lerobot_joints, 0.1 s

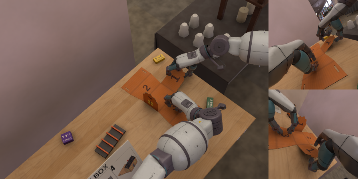R joints 93 87 -66 101 124 -31 -45, 728 -489 31, 28 21 -94, 77 54 35, 36, tips 23 19 141, 23 97 143, 9 54 93. L joints 130 -4 -106 104 30 -84 106, 661 -337 29, 38 -10 -92, -89 23 -39, 16, tips 22 -40 153, 30 -76 155, 6 -77 154. Torso joints 274. Base. Camera 435 213 1192, 32 -40 -86, -85 -51 -8
{"right_j1.pos": 92.5, "right_j2.pos": 86.5, "right_j3.pos": -65.7, "right_j4.pos": 100.7, "right_j5.pos": 124.0, "right_j6.pos": -31.0, "right_j7.pos": -44.9, "right_grip.pos": 30, "right_thumb_x.pos": 23.0, "right_thumb_y.pos": 19.4, "right_thumb_z.pos": 141.3, "right_index_x.pos": 22.6, "right_index_y.pos": 97.2, "right_index_z.pos": 143.3, "right_middle_x.pos": 8.6, "right_middle_y.pos": 54.5, "right_middle_z.pos": 93.2, "left_j1.pos": 130.3, "left_j2.pos": -3.7, "left_j3.pos": -105.7, "left_j4.pos": 104.4, "left_j5.pos": 29.5, "left_j6.pos": -84.3, "left_j7.pos": 105.5, "left_grip.pos": 13, "left_thumb_x.pos": 21.6, "left_thumb_y.pos": -40.4, "left_thumb_z.pos": 152.9, "left_index_x.pos": 29.7, "left_index_y.pos": -76.2, "left_index_z.pos": 154.8, "left_middle_x.pos": 5.9, "left_middle_y.pos": -76.8, "left_middle_z.pos": 154.4, "t1.pos": 273.8, "forward.pos": 0.0, "left.pos": 0.0, "turn_left.pos": 0.0}

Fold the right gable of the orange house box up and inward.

{"right_j1.pos": 93.6, "right_j2.pos": 85.3, "right_j3.pos": -65.1, "right_j4.pos": 100.7, "right_j5.pos": 120.6, "right_j6.pos": -31.7, "right_j7.pos": -41.1, "right_grip.pos": 30, "right_thumb_x.pos": 23.0, "right_thumb_y.pos": 19.9, "right_thumb_z.pos": 141.3, "right_index_x.pos": 22.6, "right_index_y.pos": 97.2, "right_index_z.pos": 143.3, "right_middle_x.pos": 8.7, "right_middle_y.pos": 54.4, "right_middle_z.pos": 93.4, "left_j1.pos": 129.6, "left_j2.pos": -4.1, "left_j3.pos": -106.7, "left_j4.pos": 103.9, "left_j5.pos": 28.8, "left_j6.pos": -84.0, "left_j7.pos": 105.8, "left_grip.pos": 32, "left_thumb_x.pos": 21.5, "left_thumb_y.pos": -17.5, "left_thumb_z.pos": 155.9, "left_index_x.pos": 29.7, "left_index_y.pos": -76.1, "left_index_z.pos": 154.4, "left_middle_x.pos": 5.9, "left_middle_y.pos": -77.1, "left_middle_z.pos": 154.5, "t1.pos": 273.3, "forward.pos": -0.1, "left.pos": 0.0, "turn_left.pos": 0.0}
